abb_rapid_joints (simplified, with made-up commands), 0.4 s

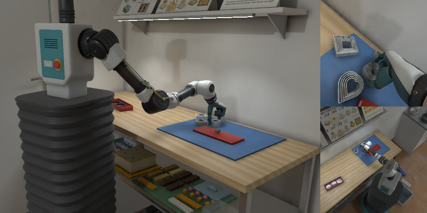R joints 28 27 71 18 -63 9, 567 -469 32, 0 0 -100, 96 -29 0, 41, tips 14 9 125, 15 86 126, 7 44 66, -10 41 59, -21 40 54. Torso joints 403. Base. Camera -915 -1019 500, 83 50 -25, 52 -85 1
MoveAbsJ [27.7,26.9,71.2,18.2,-63.4,9.2], v10, fine, tool0;
g_MoveTo 40.9;
Set_thumb [14.5,9.4,124.6];
Set_index [14.9,86.2,125.6];
Set_middle [6.6,44.4,66.2];
Set_ring [-9.9,41.3,59.0];
Set_little [-21.3,40.4,53.5];
Set_torso [403.1];
Set_base [0.0,0.0,0.0];

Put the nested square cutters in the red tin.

MoveAbsJ [28.1,27.6,73.2,18.6,-65.8,9.7], v40, fine, tool0;
g_MoveTo 45.4;
Set_thumb [14.4,5.4,124.7];
Set_index [14.8,89.0,125.6];
Set_middle [6.6,44.4,71.3];
Set_ring [-9.9,41.3,61.0];
Set_little [-21.3,38.4,56.6];
